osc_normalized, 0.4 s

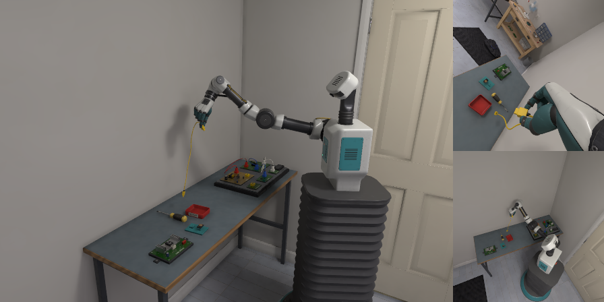R 674 -200 478, 23 -9 -97, 35 94 -1, 6, tips 17 32 125, 16 61 126, 7 45 62, -10 43 55, -22 42 51. Base. Camera 472 1480 888, 4 -95 -31, -100 -5 1

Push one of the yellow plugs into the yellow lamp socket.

[0.000, 0.002, -0.001, 0.000, 0.000, 0.000, 1.00, 0.000, 0.000, 0.000, 0.000, 0.000, 0.000, 0.000, 0.000, 0.000, 0.000, 0.000, 0.000, 0.000, 0.000, 0.000, -0.241, -0.291, -0.042]
